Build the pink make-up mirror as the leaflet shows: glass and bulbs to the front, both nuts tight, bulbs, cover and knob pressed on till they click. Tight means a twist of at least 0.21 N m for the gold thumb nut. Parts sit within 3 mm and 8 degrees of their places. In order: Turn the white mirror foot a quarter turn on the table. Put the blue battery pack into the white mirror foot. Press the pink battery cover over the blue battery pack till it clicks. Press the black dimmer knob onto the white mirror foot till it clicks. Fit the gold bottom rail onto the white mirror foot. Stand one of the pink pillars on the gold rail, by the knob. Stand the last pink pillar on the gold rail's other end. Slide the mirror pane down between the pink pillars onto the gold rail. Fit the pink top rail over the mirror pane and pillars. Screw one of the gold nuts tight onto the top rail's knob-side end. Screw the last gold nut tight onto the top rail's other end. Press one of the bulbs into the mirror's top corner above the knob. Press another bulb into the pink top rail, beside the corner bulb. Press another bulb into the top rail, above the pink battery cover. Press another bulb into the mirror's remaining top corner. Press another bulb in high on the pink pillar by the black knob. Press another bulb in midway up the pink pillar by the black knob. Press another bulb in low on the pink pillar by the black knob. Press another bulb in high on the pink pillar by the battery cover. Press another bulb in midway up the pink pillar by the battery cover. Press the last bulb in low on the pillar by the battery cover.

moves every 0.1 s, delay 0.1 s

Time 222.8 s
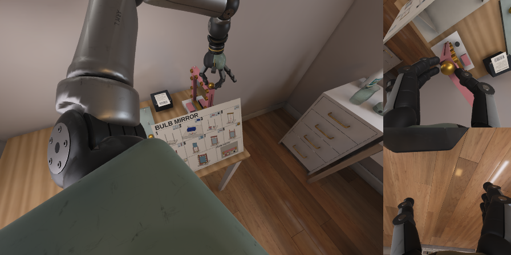C553 R559779170509599490573500568126t500421643i523577645m500578644r477578645e563631173 L519607397499600500401499514031t500525645i523477646m500476647r477397629e458514358 E549553

L497498498500445500500e498500500
L496499498500445500500e498499500
L496499497500445500500e498498499
L497499496500446499500e497502501
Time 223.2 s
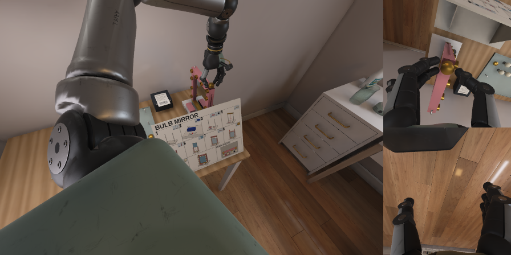C553 R559779170509599490573500568126t500421643i523577645m500578644r477578645e562631173 L517607397499600500424499435031t500525645i523477646m500476647r477397629e457514358 E549553

L498499497500455499500
L499499497500467500500
L499499498500482500500
L500499499500495500500
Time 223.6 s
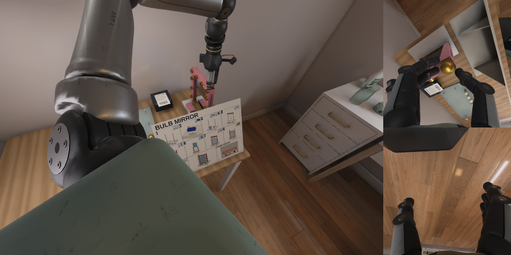C553 R559779170509599490573500568126t500421643i523577645m500578644r477578645e563631173 L516607396499600500482499402031t500525645i523477646m500476647r477397629e456515359 E549553

hold
hold
L500499498t500496500i500503500m500504500
L501499498500502500500t500495500i500504500m500505500
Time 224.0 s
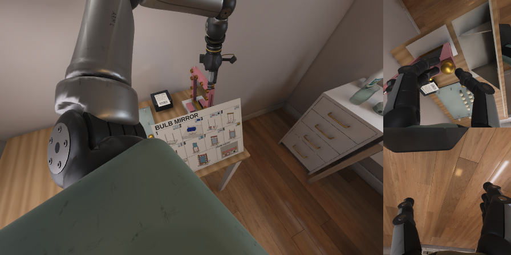C553 R559779170509599490573500568126t500421643i523577645m500578644r477578645e562631173 L516607396499600499486499401031t500525645i523477646m500477647r477397629e455515359 E549553

L501499499500503500500t500495500i500504500m500506500
L500499499500503500500t500495500i500504500m500506500
L499499499501503500500t500499500i500504500m500501500
L499499499501504500500i500504500
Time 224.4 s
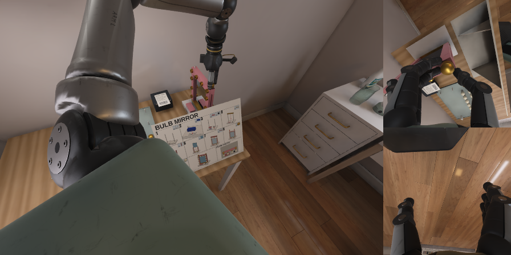C553 R559779170509599490573500568126t500421643i523577645m500578644r477578645e562631173 L517607396499600500482500402022t500521645i523482646m500481647r477397629e456515359 E549553

L500499499500505500500t500500499i500504500m500500499
L500499500500507500500i500504500
L500499500500510500500i500504500
L500499500500515500500i500504500
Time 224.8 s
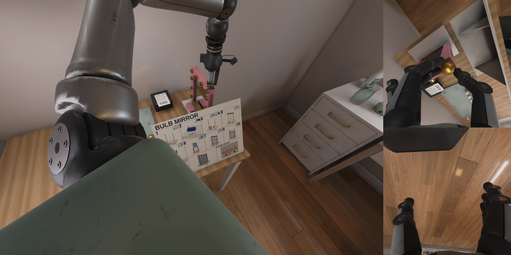C553 R559779170509599490573500568126t500421643i523577645m500578644r477578645e563631173 L517607396499600500473500404024t500522645i523486646m500480647r477397629e456514359 E549553

L500499500500531500500t500499500i500505500
L502499501500548500500t500500501i500505500
L503499500500554500500t500497499i500502499m500503499r500501501
L502499500500555500500t500493498i500504498m500506499r500505504
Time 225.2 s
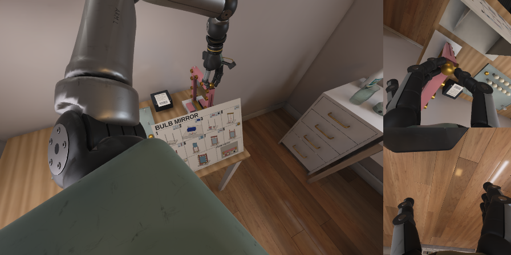C553 R559779170509599490573500568126t500421643i523577645m500578644r477578645e563631173 L518607397499600499427499432025t500523645i523490647m500480647r477397629e458512357 E549553

L502499500500556500500t500488496i500506497m500508498r500506505
L503498499501556500500i500506497r500506505
L503498498501555500500t500489496i500507497m500509497r500506505e507495497
L504498498500556500500r500506505e506499499
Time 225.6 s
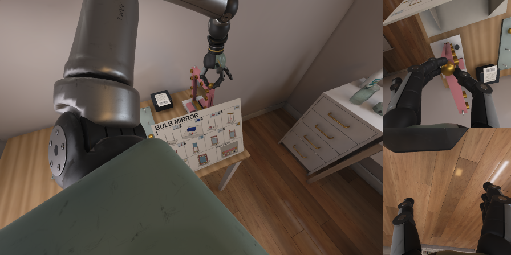C553 R559779170509599490573500568126t500421643i523577645m500578644r477578645e563631173 L519607397499600500400499508021t500521645i523491646m500482646r477403634e462507355 E549553

L503498497500556500500i500506498r500507505e504502501
L503498497500555500500r500507504e503500500
L503498496500557500500r500506504e503500500
L502498495500557500500r500507504e501500500
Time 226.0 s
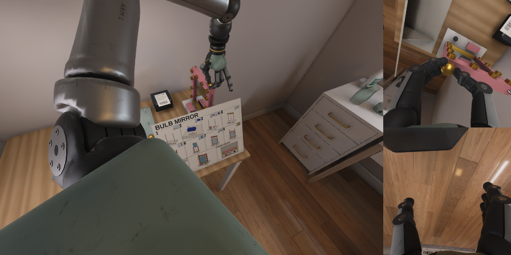C553 R559779170509599490573500568126t500421643i523577645m500578644r477578645e563631173 L520607396499600499440500580021t500521645i523492646m500482646r477412640e463507354 E549553

L502498495500556500500e500500500
L501498495500555500500e499501500
L500498495501556500500r500503501e499500500
L500498495501556500500e499499500
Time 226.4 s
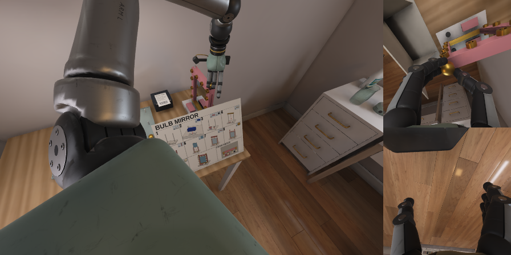C553 R559778170509599490573500568126t500421643i523577645m500578644r477578645e563631173 L520607395499600500520501598021t500521645i523492646m500482646r477417643e462507354 E549553

L499498495500555500500r500503501e499498499
L499498495500556500500r500503501e499499499
L498498495500556500500e498501500
L498498496500556500500e499499500
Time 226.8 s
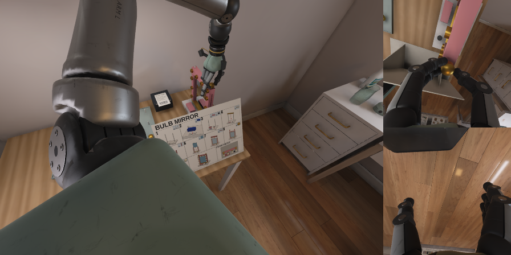C553 R559778170509599490573500568126t500421643i523577645m500578644r477578645e563631173 L519607394499600500586501551021t500521645i523492646m500482646r477421644e461506354 E549553

L497498496500556500500e499499500
L497498497500556500500e500498499
L497498498500555500500e500500500
L497498498500556500500e502498499
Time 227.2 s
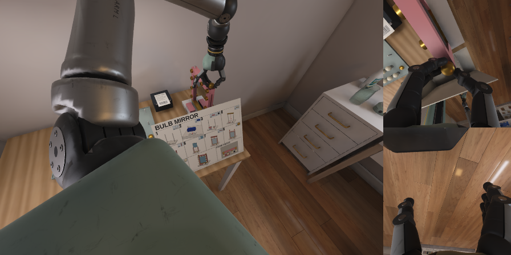C553 R559779170509599490573500568126t500421643i523577645m500578644r477578645e563631173 L518607394499600500595501469021t500521645i523492646m500482646r477422645e460506354 E549553

L497498499500557500500
L498498500500554500500
L498498499500545501500e508493495
L499498499500533500500
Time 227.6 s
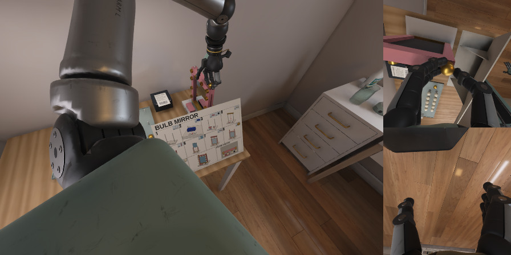C553 R559779170509599490573500568126t500421643i523577645m500578644r477578645e562631173 L517607395499600500543500410021t500521645i523492646m500482646r477422645e461503352 E549553

L499498499500519500500
hold
Lt500494498i500504498m500508497
Lt500492498i500505498m500509497
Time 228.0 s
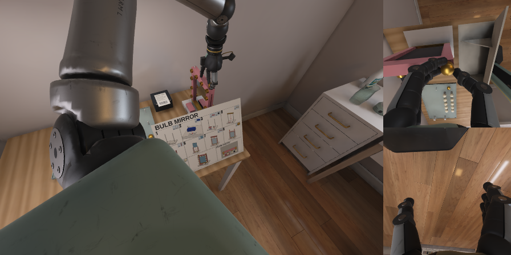C553 R559779170509599490573500568126t500421643i523577645m500578644r477578645e562631173 L517607395499600500521500402021t500520645i523491646m500482647r477422645e462502351 E549553

Lt500494498i500504498m500507498
L499498498500499500500t500498499i500502499m500502499
Lt500500499i500499500m500499500
L499498498500498500500
L499499498500495500500t500501500
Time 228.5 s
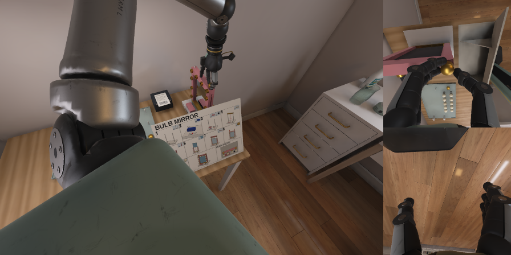C553 R559779170509599490573500568126t500421643i523577645m500578644r477578645e563631173 L517607395499600500522500402024t500521645i523490646m500480647r477422645e462502351 E549553

L499499498500487500500i500499500m500499500
L499499497500477500500t500504501i500497500m500497500
L499499497500463500500t500506500i500492500m500495500r500492496
L500499496500451500500t500505500i500487500r500486493
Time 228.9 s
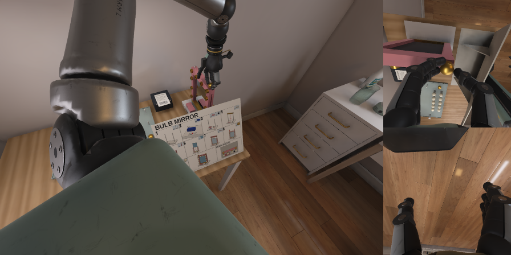C553 R559779170509599490573500568126t500421643i523577645m500578644r477578645e562631173 L517607394499600500547500412028t500523645i523488646m500478647r477422645e461503352 E549553

L501499496500445499500t500502500i500485500m500499500r500486492e493513508
L502499497501445499500i500493500m500501500r500487491e494514508
L502499498500444500500t500498500i500499500r500489491
L503499498500444500500r500491493
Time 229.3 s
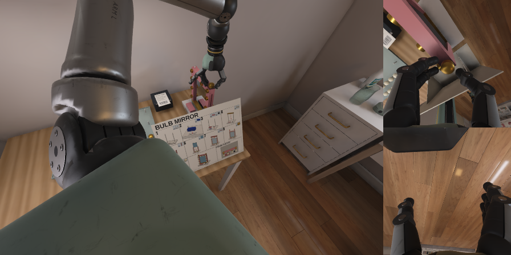C553 R559778170509599490573500568126t500421643i523577645m500578644r477578645e563631173 L518607393500600500596500474033t500526645i523475646m500476647r477405635e458507355 E549553

L503499499500444500500t500499500
L503499499500444500500
L503499500500444500500e502513507
L503499501500445500500e503508504
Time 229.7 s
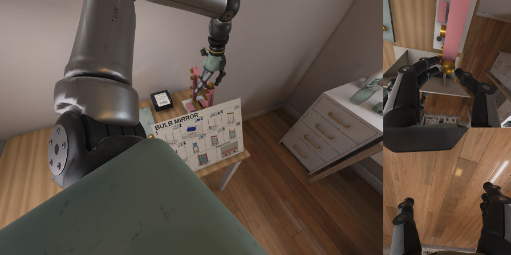C553 R559779170509599490573500568126t500421643i523577645m500578644r477578645e563631173 L519607393499600500584501555031t500525645i523476646m500476647r477398629e458511357 E549553

L501500501500444500500
L501499502500445500500e504502501
L501499502500444499500e504499500
L500498502500444500500
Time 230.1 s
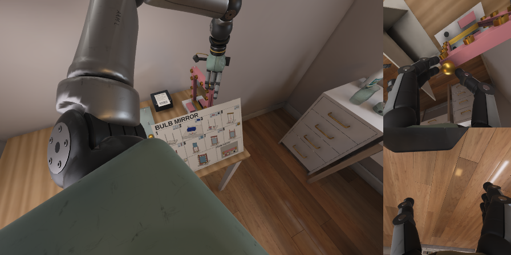C553 R559779170509599490573500568126t500421643i523577645m500578644r477578645e563631173 L520607395499600500515501599031t500525645i523476646m500476647r477398629e459514358 E549553

L499498502500444500500e504500500
L499499502500444500500
L498499502501445500500e502499499
L497499501500444500500
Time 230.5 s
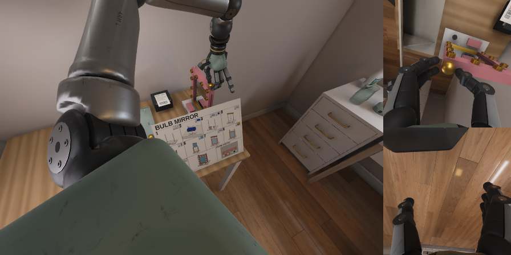C553 R559779170509599490573500568126t500421643i523577645m500578644r477578645e562631173 L520607396499600500436500577031t500525645i523476646m500476647r477398629e460514358 E549553

L497498500500444499500e500499500
L496499500500445500500
L496499500500445500500e500500500
L496500499500444500500e499500500
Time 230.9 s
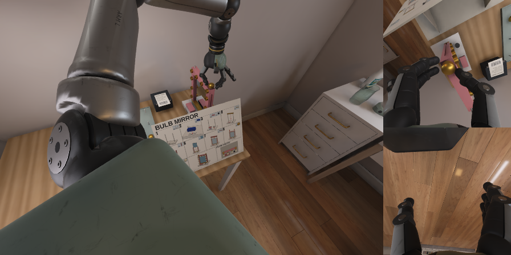C553 R559779170509599490573500568126t500421643i523577645m500578644r477578645e562631173 L519607397499600499400499503031t500525645i523476646m500476647r477398629e459514358 E549553

L497499498500445500500e498499499
L497499497500444499500e498498499
L496498497500445500500
L497498497500446500500
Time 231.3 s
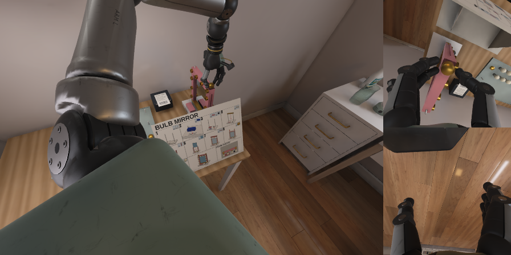C553 R559779170509599490573500568126t500421643i523577645m500578644r477578645e563631173 L518607396499600499431499428031t500525645i523476646m500476647r477398629e458513358 E549553

L498499497501455500500
L498500497501467500500
L499499498500482500500
hold
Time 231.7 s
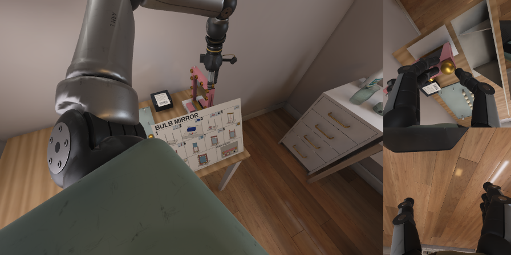C553 R559779170509599490573500568126t500421643i523577645m500578644r477578645e563631173 L517607396499600500485500401031t500525645i523476646m500476647r477398629e456516359 E549553

L500499498500499500500
hold
hold
L499499499500502500500t500499500i500501500m500502500
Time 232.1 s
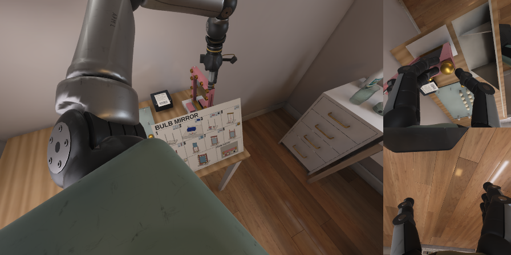C553 R559779170509599490573500568126t500421643i523577645m500578644r477578645e563631173 L517607396499600500487500401031t500525645i523476646m500476647r477398629e456516359 E549553

Lt500495500i500505500m500506500
L500500499500502499500
L500500499500503499500t500495500i500505500m500506500
L499499499500504500500t500495500i500505500m500501499
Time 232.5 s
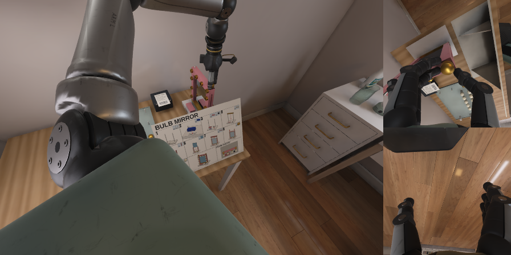C553 R559779170509599490573500568126t500421643i523577645m500578644r477578645e563631173 L517607396500600499484499401024t500522645i523480646m500480647r477398629e455516359 E549553

L500499499500504500500t500501500i500505500
L500499499500505500500i500505500
L500499499501507500500i500505500
L500499499501510500500i500505500m500500501
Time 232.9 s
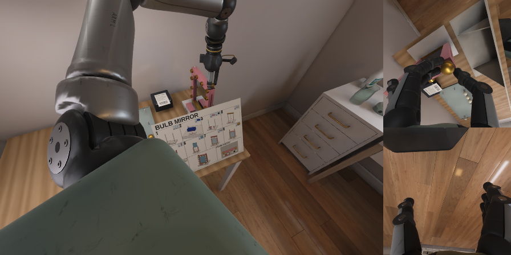C553 R559779170509599490573500568126t500421643i523577645m500578644r477578645e563631173 L517607396499600499477499403024t500522645i523486647m500480646r477398629e456516359 E549553

L500499499500515500500i500505500
L501499500500531500500t500499500i500501500m500501500
L501499501500547500500t500495499i500503499m500504499r500502502
L502499501500554501500t500493498i500504498m500505498r500506505
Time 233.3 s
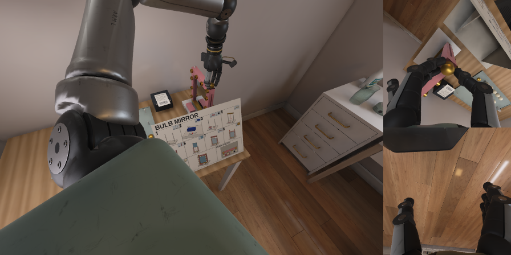C553 R559779170509599490573500568126t500421643i523577645m500578644r477578645e563631173 L517607396500600500443499418025t500522645i523489647m500480647r477398629e456514358 E549553

L503498500500556501500t500492498i500505498m500506498
L503498500501556500500t500492497i500506497r500506505
L503499499500556499500t500491497m500506498r500506505
L503498498500555500500t500490496i500506497m500507497r500507505
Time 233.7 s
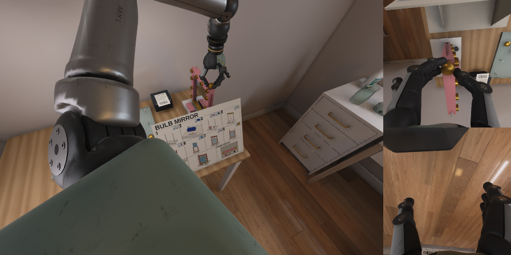C553 R559779170509599490573500568126t500421643i523577645m500578644r477578645e563631173 L518607397499600500401499488021t500521645i523490646m500481646r477404635e460510356 E549553

L504498497500555500500m500507498r500507505e507496497
L504498496500555500500t500489497i500507498m500508498e503500500
L503498496500556500500i500506498m500507498r500504503e502500500
L502498495501556500500e501501501
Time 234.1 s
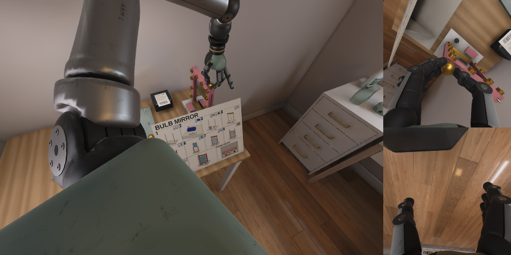C553 R559779170509599490573500568126t500421643i523577645m500578644r477578645e563631173 L520608396499600500424500565021t500521645i523491646m500482646r477411640e462507354 E549553

L502498495500556500500t500489496r500501500e501500500
L501498495500555500500e501500500
L500498494500555500500e499501500
L500498494500555500500e500499499
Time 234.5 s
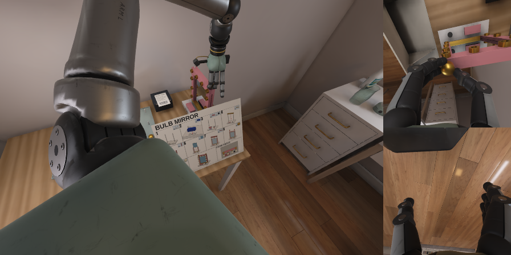C553 R559779170509599490573500568126t500421643i523577645m500578644r477578645e563631173 L520607395499600500499500600021t500521645i523491646m500482646r477416643e462507354 E549553

L499498494500555500500e499500500
L498498494500556500500e498499500
L498498495500556500500e498501501
L497498495501557500500e499498499
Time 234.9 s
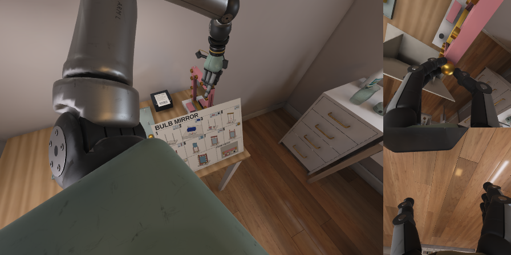C553 R559779170509599490573500568126t500421643i523577645m500578644r477578645e563631173 L519608394499600500574501568021t500521645i523491646m500482646r477417644e461507354 E549553

L497498496500556500500e499499499
L497498497500556501500e501498499
L497498498500556500500e499500500
L497498498500556500500e500498499
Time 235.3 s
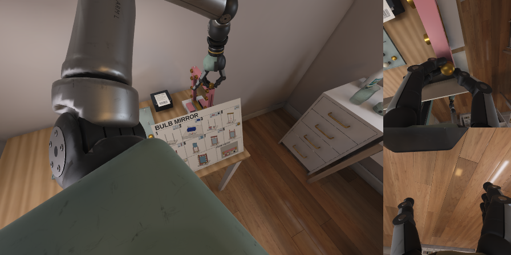C553 R559779170509599490573500568126t500421643i523577645m500578644r477578645e563631173 L518608394499600500599501489021t500520645i523490646m500482646r477417644e460506354 E549553

L496498499500555500500e500500500
L497498500500556500500e503497498
L497498500501554500500
L498498500501545500500
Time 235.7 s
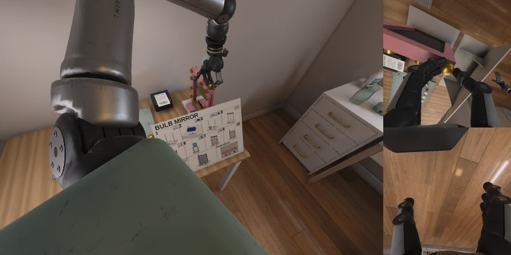C553 R559779170509599490573500568126t500421643i523577645m500578644r477578645e563631173 L517608394499600499559500419021t500520645i523490646m500481647r477417644e460505353 E549553

L499498500500534500500
L499498499500518500500
L499498499500506500500
hold
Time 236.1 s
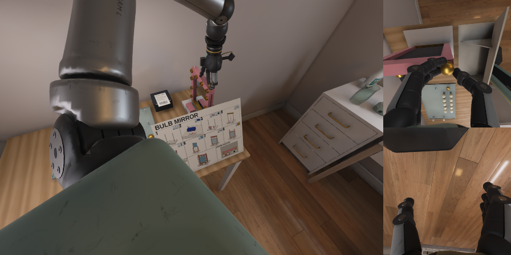C553 R559779170509599490573500568126t500421643i523577645m500578644r477578645e563631173 L517608395500600500521500402021t500520645i523490646m500481647r477417644e462502351 E549553

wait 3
Lt500495499i500504499m500504499r500497498
L499498498500499500500t500499500i500501500m500501500r500499500
L499498498500498500500t500501500i500499500m500499500
L499499498500495500500
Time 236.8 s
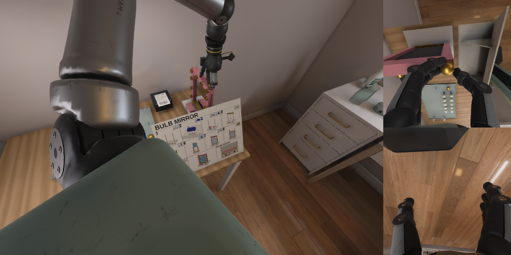C553 R559779170509599490573500568126t500421643i523577645m500578644r477578645e563631173 L517607395499600500522500402022t500520645i523489647m500481647r477418644e462502351 E549553

L499499498500487500500t500501499i500499499m500499499e498506504
L499499497500477500500t500501500i500498500
L500499497500463500500t500506500i500493500m500496500r500495497
L500499496500451500500i500487500m500495500r500489493
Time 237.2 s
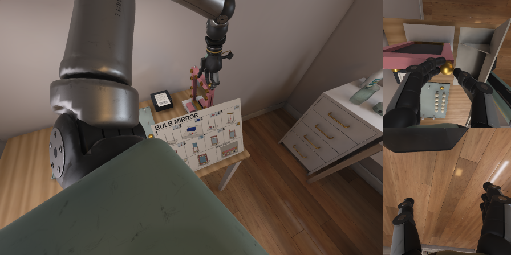C553 R559779170509599490573500568126t500421643i523577645m500578644r477578645e562631173 L517607395499600500540500409025t500522645i523488646m500479646r477417644e461503352 E549553

L501499496500446500500t500504500i500486499m500497500r500488491
L502499497500444500500t500501500i500493500m500499500r500493495e496513508
L503499498500444500500t500499500i500499500m500502500r500490492
L503499499500444500500
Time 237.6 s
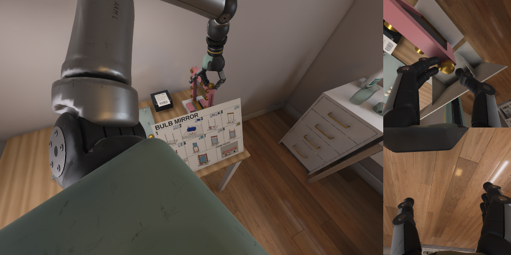C553 R559779170509599490573500568126t500421643i523577645m500578644r477578645e562632173 L518607393499600500597501474033t500526645i523475646m500475647r477405636e458509356 E549553

L503499499500445500500m500501500r500494495
L503499499500444500500
L503499500501445499500e499511505
L502499500501444500500e502507503
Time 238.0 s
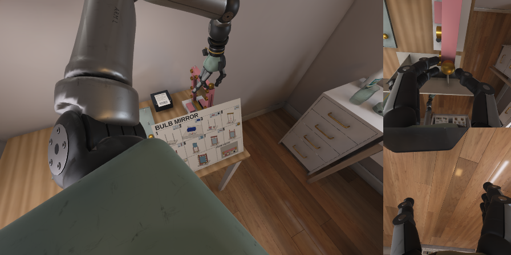C553 R559779170509599490573500568126t500421643i523577645m500578644r477578645e562632173 L519607394499600500583501555031t500525645i523476646m500476647r477398630e458513358 E549553

L501499501500444500500
L502499501500445500500e506500500
L501499502500445499500
L500498502500445499500e504499500
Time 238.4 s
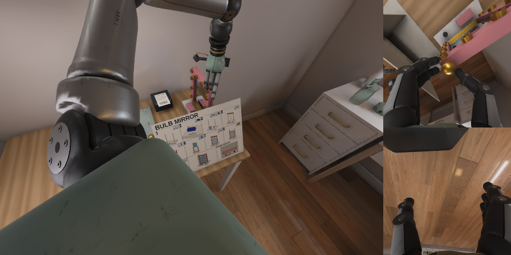C553 R559779170509599490573500568126t500421643i523577645m500578644r477578645e563631173 L520608394499600500524500597031t500525645i523476646m500476647r477398630e459514358 E549553

L499499502500444500500
L499498502500445500500e505500500
L498499502500445499500e502500500
L497499502500445499500e501498499
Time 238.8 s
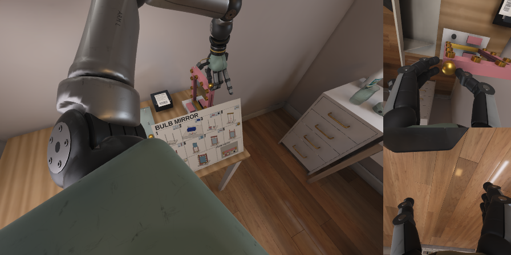C553 R559779170509599490573500568126t500421643i523577645m500578644r477578645e563631173 L520607396499600500436499576031t500525645i523476646m500476647r477398630e459514358 E549553

L496499501500445500500
L496498500500445500500e500501501
L497499499500445500500e499501500
L496499499500444500500e499500500
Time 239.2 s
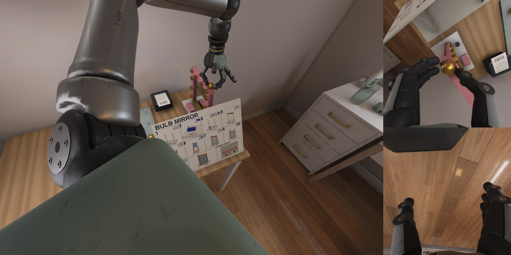C553 R559779170509599490573500568126t500421643i523577645m500578644r477578645e562631173 L519607397499600500401499514031t500525645i523476646m500476647r477398630e459514358 E549553

L496499498500443499500e497500500
L497499498500445499500e498498499
L497499497500444500500
L497499496500446500500
